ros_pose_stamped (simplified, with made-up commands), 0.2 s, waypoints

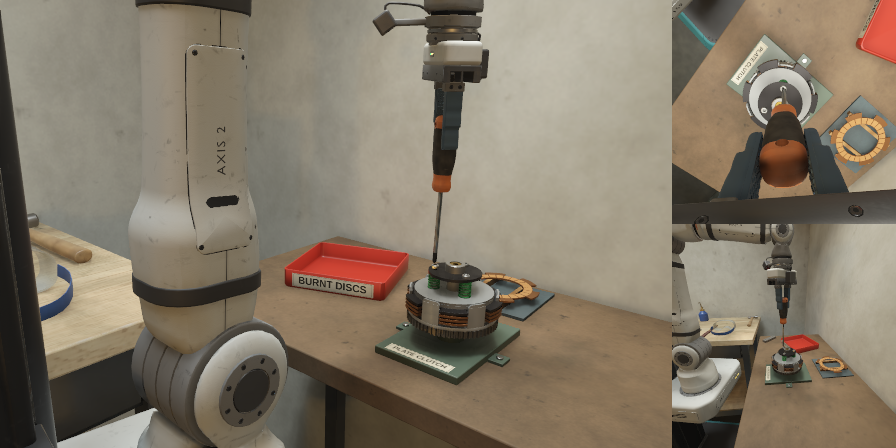R 435 52 296, 1 1 -100, 57 82 1, 31. Camera -158 -445 384, 61 75 -26, 78 -63 2
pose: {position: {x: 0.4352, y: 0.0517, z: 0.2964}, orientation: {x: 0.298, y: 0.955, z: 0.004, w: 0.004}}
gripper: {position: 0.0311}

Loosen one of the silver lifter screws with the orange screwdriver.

pose: {position: {x: 0.4335, y: 0.0511, z: 0.2967}, orientation: {x: 0.721, y: 0.693, z: -0.001, w: 0.001}}
gripper: {position: 0.0002}
